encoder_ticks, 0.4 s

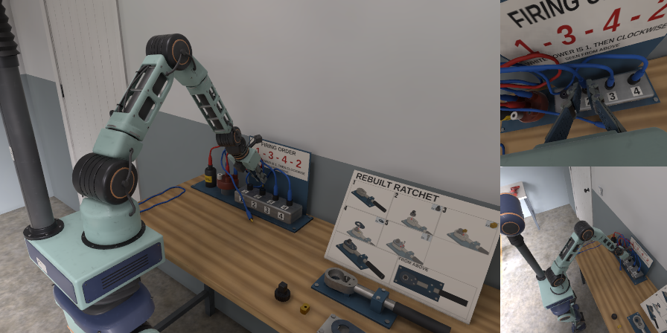R joints -13 39 -10 110 -11 -9 18, 671 48 138, 64 1 -76, 2 -100 0, 14. Torso joints 451. Base. Camera -338 -742 737, 70 59 -40, 65 -76 1
1898,2496,1939,3300,1924,1943,2254,14,451,0,0,2048

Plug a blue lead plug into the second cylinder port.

1896,2519,1935,3299,1930,1922,2253,0,451,0,0,2048
